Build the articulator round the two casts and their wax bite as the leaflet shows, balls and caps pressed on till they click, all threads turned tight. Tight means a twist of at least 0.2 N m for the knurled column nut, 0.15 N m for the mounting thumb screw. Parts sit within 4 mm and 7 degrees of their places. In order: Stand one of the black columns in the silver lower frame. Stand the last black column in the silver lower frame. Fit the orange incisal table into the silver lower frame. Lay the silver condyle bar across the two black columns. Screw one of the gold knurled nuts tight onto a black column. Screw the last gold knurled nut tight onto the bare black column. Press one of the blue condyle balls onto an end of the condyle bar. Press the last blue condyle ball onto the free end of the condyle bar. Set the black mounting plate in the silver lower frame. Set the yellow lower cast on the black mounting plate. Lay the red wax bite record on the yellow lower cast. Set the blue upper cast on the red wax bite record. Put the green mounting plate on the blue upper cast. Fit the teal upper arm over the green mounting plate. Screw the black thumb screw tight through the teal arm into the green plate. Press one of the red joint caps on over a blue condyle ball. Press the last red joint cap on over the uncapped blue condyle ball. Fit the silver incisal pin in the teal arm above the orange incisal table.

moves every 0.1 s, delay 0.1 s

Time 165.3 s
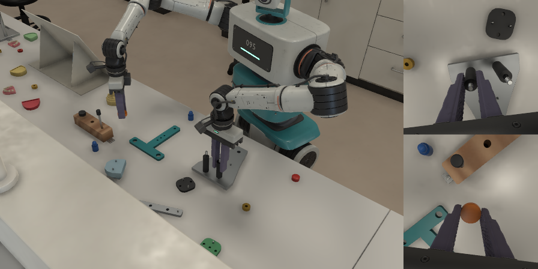C539 R421721555500600500493500600034e447633623 L510725487500600499425500566020e569630449

L500504500
hold
hold
R515501495500494500500 L500501500500500500514
R531501490500487500500
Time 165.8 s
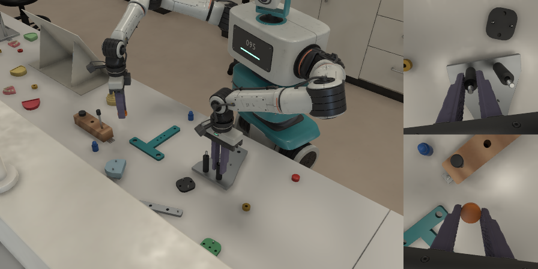C539 R421721555500600500493500600034e447633623 L510727487500600499425500566020e569631449

R541501486500483500500
R546501485500481500500
R548501485500480500500e502493488
R548501484500479499500e502493484 L500497500
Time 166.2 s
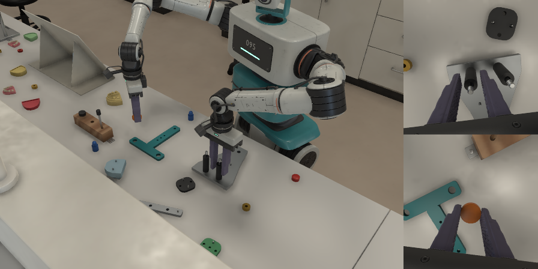C539 R438722550499600500470500595034e448631621 L510727487500600499425500566034e568631449

R549502484500479499500e502496482 L500485500
R549502484500480499500e503497479 L499471499
R548501484500480499500e504496476 L496462498500503500500
R548501484500480499500 L491462495500507499510
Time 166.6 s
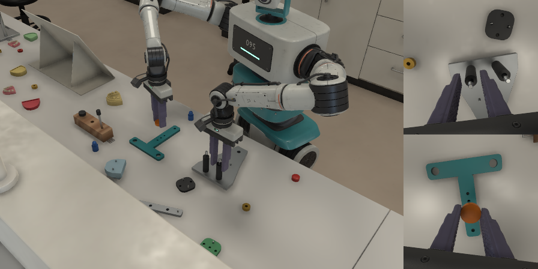C539 R460723543499600500441499581034e449629612 L510720486499600499425500566034e570629449

R548502484500480500500 L478481486500515499500
R548502485500480500500 L466504479500523500500
R548502484500480499500 L461515475500527500500
R548501484499480499500e513499466 L460516475500527500500e472514507
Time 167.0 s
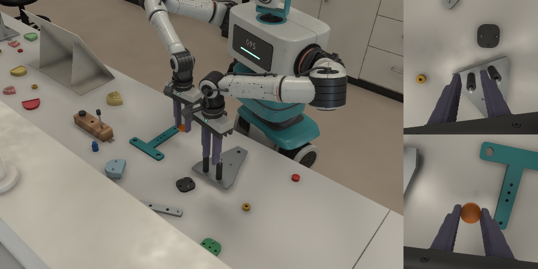C539 R479723537499600500421499562034e452628599 L503711482500600500437500578034e567628450

R549501485499480499500e516499465 L460517475500527500500e471514509
R549501484500480499500e518500465 L460517475499527501500
R548502484500480499500 L460517474499527501500
R548501484500480499500 L460517474499527501500
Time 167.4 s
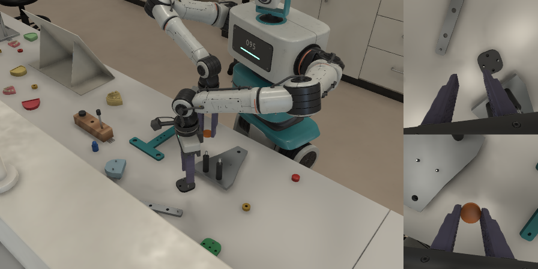C539 R503724529500600500405500531034e460628582 L483719470501600500479500598044e554635454

R548501484499480500500 L460517475499527501500
R546503485499481500500 L462518476499526501500
R532511490500486499500 L475522484499518501500
R517518494500492499500 L487523492499508501500
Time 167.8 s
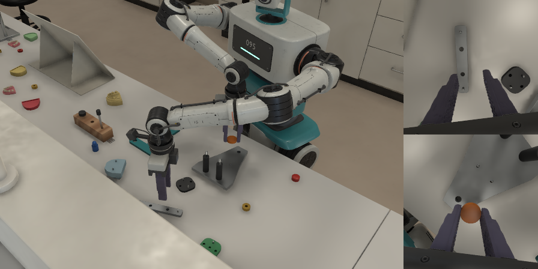C539 R524725522499600500400499501034e471630567 L466726459501600500519500598044e539646461

R507516498 L494515496
R502509500 L498505499499501501500
hold
hold
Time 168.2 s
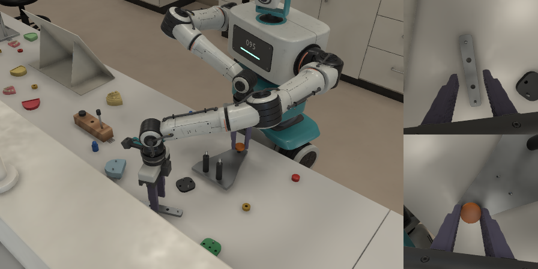C539 R529731520500600500400500493034e474635563 L463733457501600500527500596044e536651464

hold
R499500500
R499501500
R498503499
R498504499
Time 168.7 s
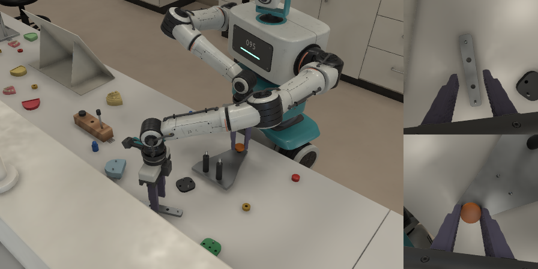C539 R529731520500600500400500493034e474635563 L463733457500600499527501596044e536650464

R499504500
R500504500
R501505500
R500505500
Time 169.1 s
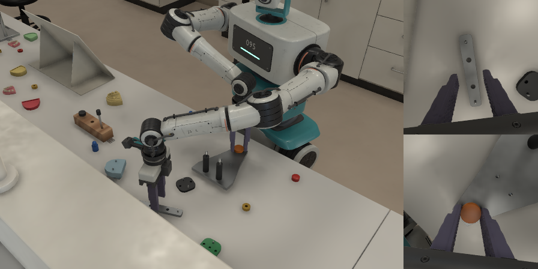C539 R528733520500600500400500494034e474636562 L463733457500600499527501596044e536650464

R500500500
hold
hold
hold
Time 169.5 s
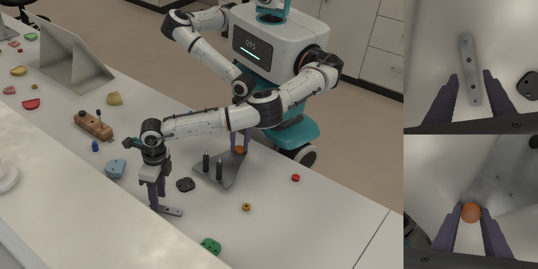C539 R528733520500600500400500494034e474636562 L463733457500600499527501596044e536650464

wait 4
R500499500
hold
R500499500
R500501500499500500500
R500503500
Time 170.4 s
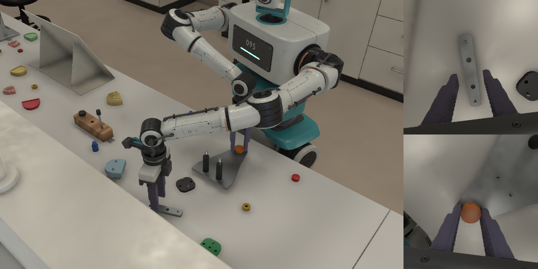C539 R528733520500600500400500494034e474636562 L463733457500600499527501596044e536650464

R500504500
R500506500
R500506500
R500505500
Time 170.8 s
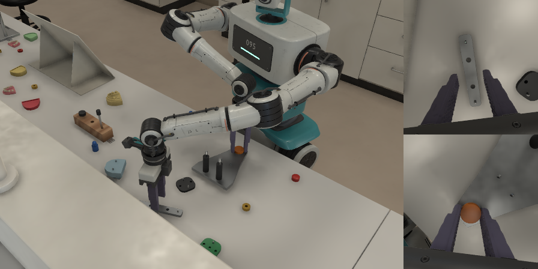C539 R528734520500600499400500493034e474637562 L463733457500600499527501596044e536650464

hold
R500500500
hold
hold
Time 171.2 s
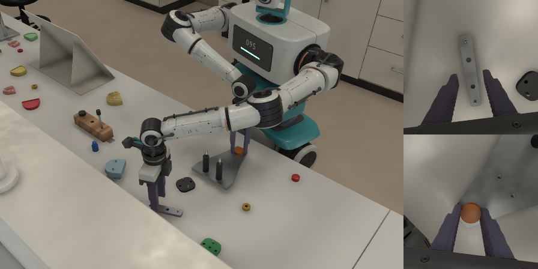C539 R528736520500600499400500494034e474637562 L463733457500600499527501596044e536650464

hold
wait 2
R500500500500500500515 L500509500
L500517500
L500519500
